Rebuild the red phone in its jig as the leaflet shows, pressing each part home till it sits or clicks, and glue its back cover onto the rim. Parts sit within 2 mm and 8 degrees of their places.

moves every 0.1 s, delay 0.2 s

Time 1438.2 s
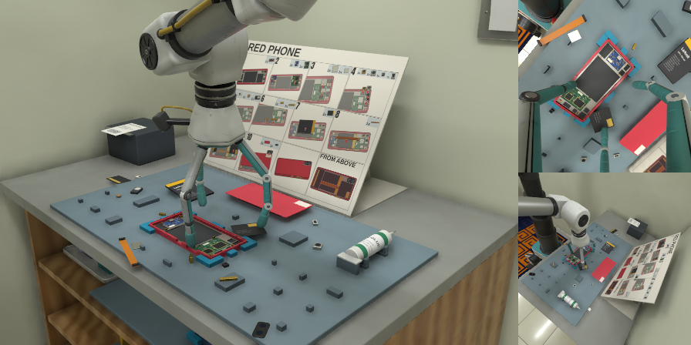C520 R486595446497599512554491584124t500432700i559534700m441534699e514487357

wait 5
Rm500501500
R499505499
R499502499
R499499499
R499498499
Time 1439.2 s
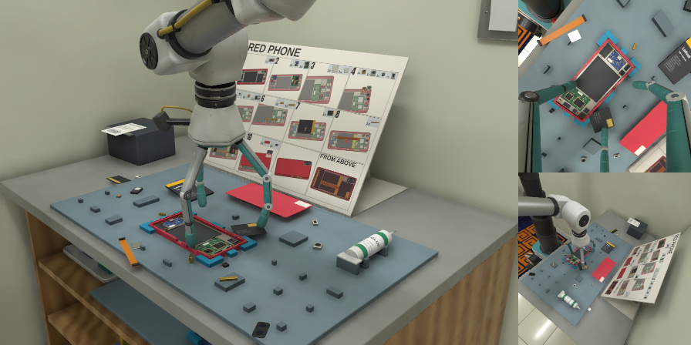C520 R486595446498599511554492584124t500432700i559534700m441534699e514487357

R499499499
R498503499
R498507499
Rt500501499
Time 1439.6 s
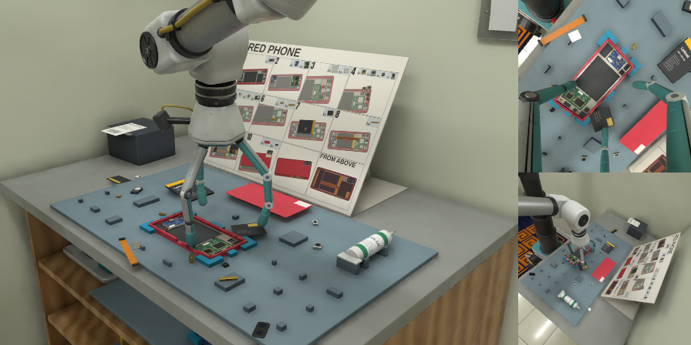C520 R486595446498599512554491584124t500431700i559534700m441535699e514487356

hold
Rm500499500
R499505499t500500501
hold
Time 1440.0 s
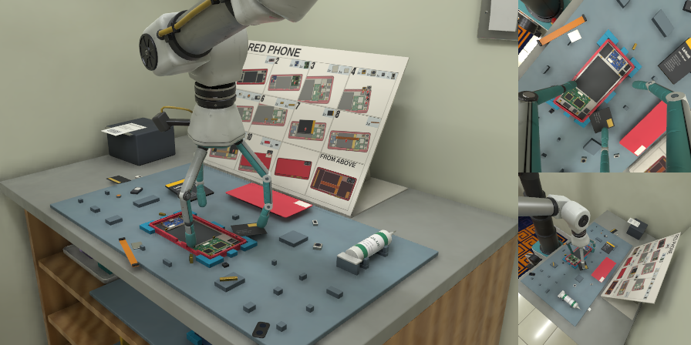C520 R486595446498599512554491584124t500432699i559534700m441535699e514487357

hold
hold
R499505499m500499501
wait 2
Rt500500501
hold
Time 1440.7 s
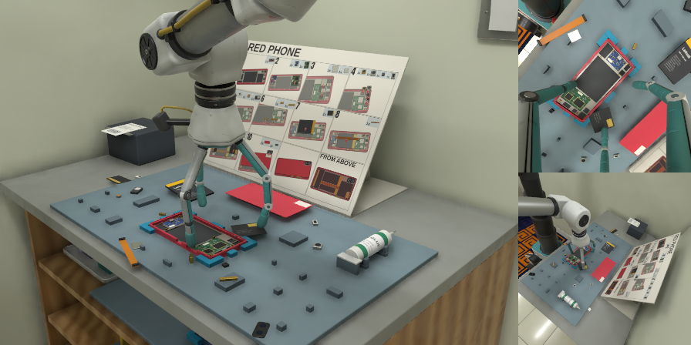C520 R486595446498599511554492584124t500432699i559534700m441534700e514487357

hold
hold
hold
hold
Rm500499500
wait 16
Rt500500499
Rm500500499
hold
Rt500500501
Rm500500501
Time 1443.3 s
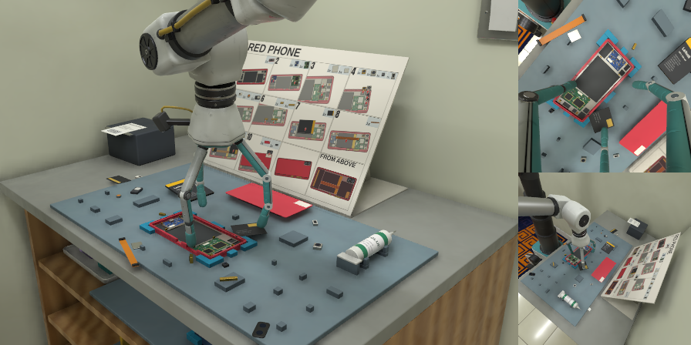C520 R486595446498599511553492584124t500431699i559534700m441534699e514487357

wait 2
Rt500500501
hold
R499503499
R499499499
R499497499
hold
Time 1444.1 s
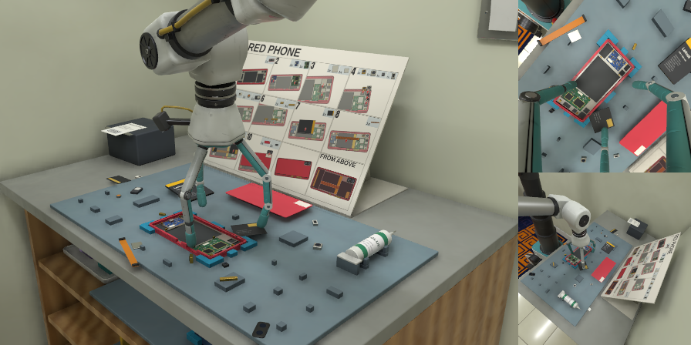C520 R486595446497599511553492584124t500432700i559534700m441534699e514487357

hold
hold
R498503500500499500500
R499507500t500500499
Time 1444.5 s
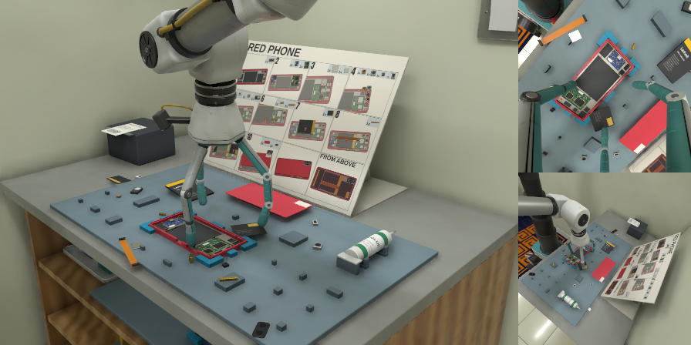C520 R486594446498599512554491584124t500432700i559534700m441534700e514487356

R498509500499498501500
R497509501500497501500
R497508500500496500500
hold
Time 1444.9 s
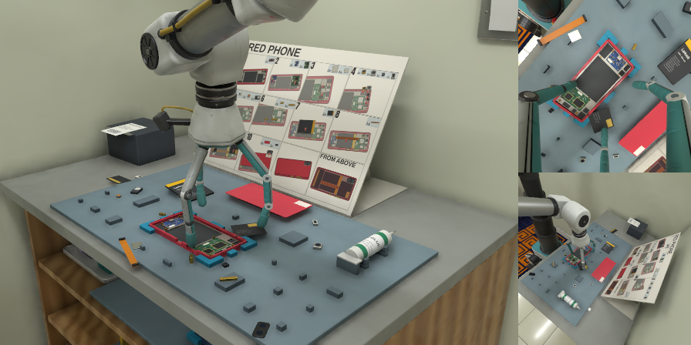C520 R486595446497599511553492585124t500432699i559534700m440534699e514487357

Rm503501501
Rt500499501m504502501
Rm505502501
Rm506502501
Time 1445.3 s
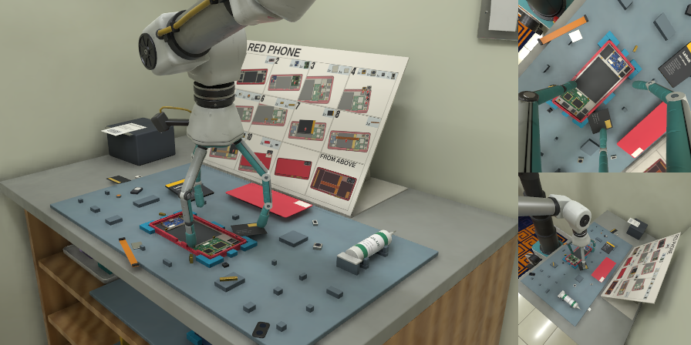C520 R485595446498599511551492586125t500432699i559534700m437533699e514487358

hold
Rm506502502
Rm506501502
Rm507501502
Rt500498500m507501501
